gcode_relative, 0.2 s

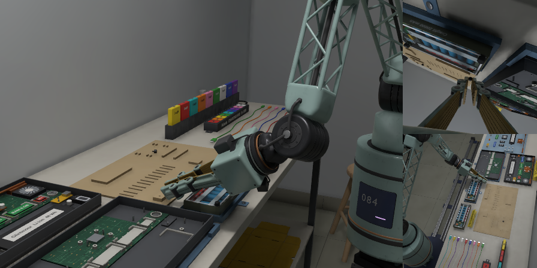R 809 -127 875, 30 -81 -50, 84 47 -27, 10. Base. Camera 1403 696 1299, -61 -74 -28, -78 63 2

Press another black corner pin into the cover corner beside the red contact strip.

G91 G1 X1.9 Y5.8 Z2.4 A-1.6 B7.9 C-7.1 S0.0
